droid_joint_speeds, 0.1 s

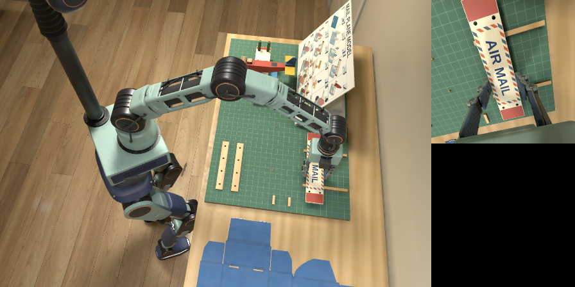R joints 31 52 -5 70 5 57 87, 545 -347 907, 0 -1 -100, 84 -55 1, 59. Torso joints 378. Base. Camera -19 -759 2176, 20 46 -87, 91 -42 -1

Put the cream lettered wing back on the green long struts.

[-0.09, -0.52, -0.05, 0.42, -0.01, 0.11, 0.03, 0.62, -0.001, 0.000, 0.000, 0.00]
